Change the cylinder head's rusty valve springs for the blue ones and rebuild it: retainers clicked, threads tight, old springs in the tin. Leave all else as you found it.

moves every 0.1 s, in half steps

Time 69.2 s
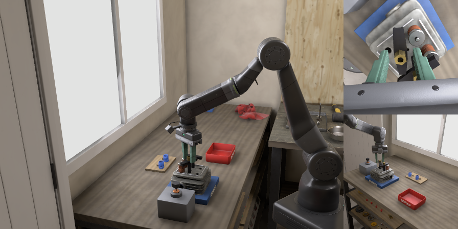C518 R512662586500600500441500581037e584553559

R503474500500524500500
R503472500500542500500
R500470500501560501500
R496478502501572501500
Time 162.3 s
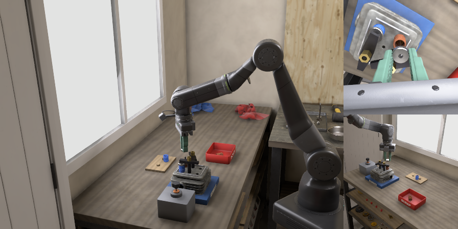C518 R508656601500600501481499598024e582555565

R464488519
R446522527
R437554532
R438576533
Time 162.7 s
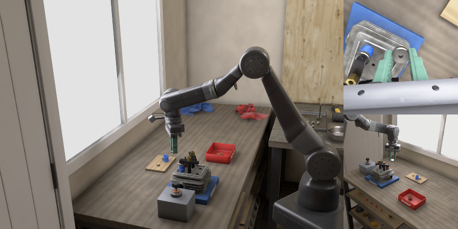C518 R496663607501600500481500598024e571561569

R441586530
R444588530
R446588527
R449586527
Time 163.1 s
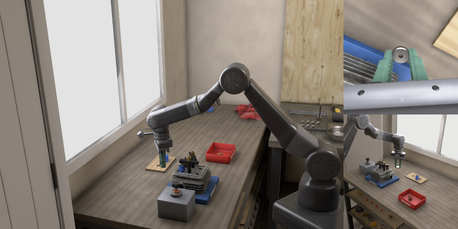C518 R483683614500600500481500598024e556576575

R459574522
R473560516
R486544506
R495530503
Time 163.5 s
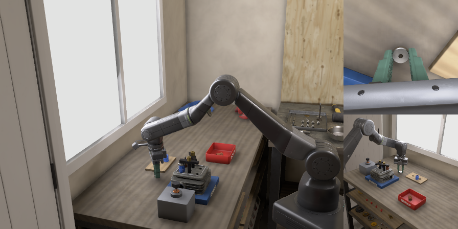C518 R477695617500600500481500598024e547588578

R500522500
R501518499
R501510499
hold
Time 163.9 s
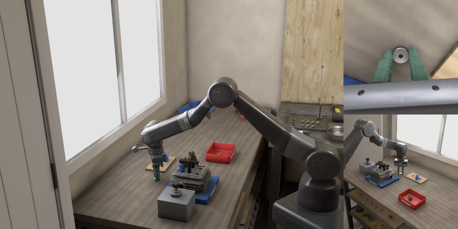C518 R477699617500600501481499598024e545590578

hold
R503498500500500500513
hold
hold
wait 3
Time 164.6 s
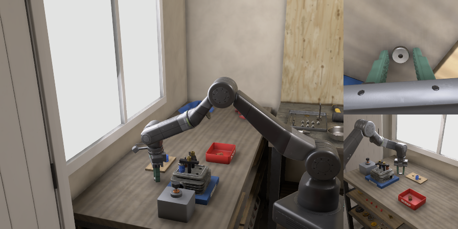C518 R477699617500600501481499598037e545590578

R503492500
R503480500
R510458495
R521436489
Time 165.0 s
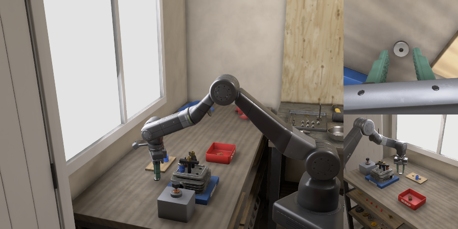C518 R478693616500600501481499598037e547587578

R536420481
R548412476
R556410473
R559410472
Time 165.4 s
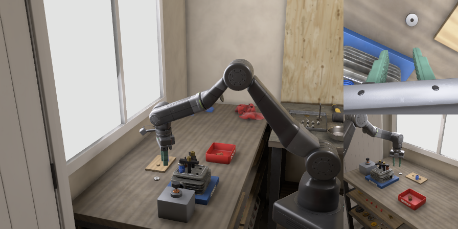C518 R487677612500600501480499598037e559573573

R561412471
R561414471
R563424468
R567444466
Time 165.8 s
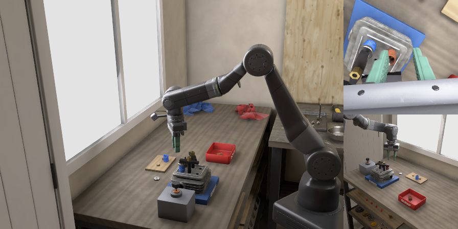C518 R501657604500600501481499598037e574559568

R558472471
R541502481
R522526490
R511542497
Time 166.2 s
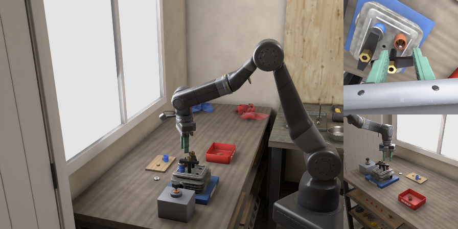C518 R509659601500600501481499598037e582555565

R504548498
R501546501
R503540500
R503532500
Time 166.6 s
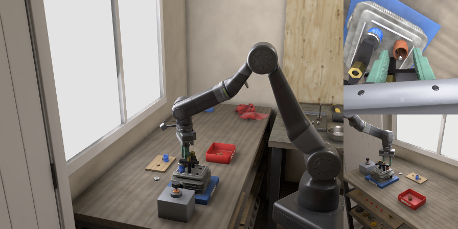C518 R509669601500600501481500598037e577557566

R503520500
R503508500
hold
hold
R503498500499500501463
